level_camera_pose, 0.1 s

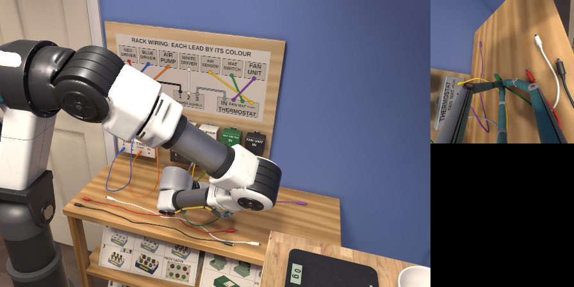R 92 821 963, 65 67 37, -58 74 -33, 0, tips 0 -3 199, 5 3 200, -5 3 200. Base. Camera 1629, 2 50 87, 100 -4 0
R523705491565567537442574467000t500500500i500500500m500500500 B500500500

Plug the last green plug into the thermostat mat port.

R523705491565567537442574467024t500516494i477487489m522487489
